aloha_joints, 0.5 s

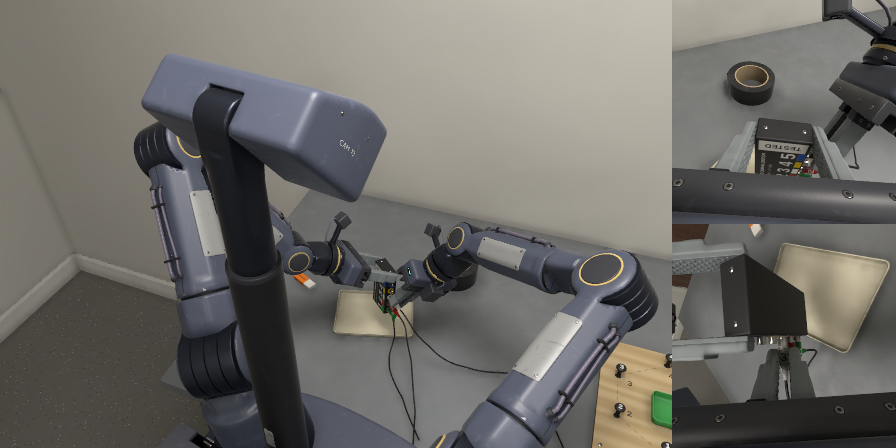R joints 6 65 42 87 -28 47 -8, 457 100 130, -20 56 -80, 69 -50 -52, 10. L joints 30 30 19 130 -50 -27 -1, 483 149 176, 68 -52 -52, -55 -83 11, 55. Torso joints 559. Base. Camera -306 -289 1030, 64 45 -63, 54 -84 -5
[0.519, 0.526, 0.329, 2.267, -0.869, -0.467, -0.022, 0.50, 0.106, 1.139, 0.740, 1.512, -0.495, 0.817, -0.136, 0.09, 0.559, 0.000, 0.000, 0.000]

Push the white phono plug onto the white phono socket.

[0.550, 0.537, 0.370, 2.271, -0.929, -0.452, 0.046, 0.41, 0.166, 1.222, 0.794, 1.436, -0.411, 0.873, -0.197, 0.00, 0.559, 0.000, 0.000, 0.000]
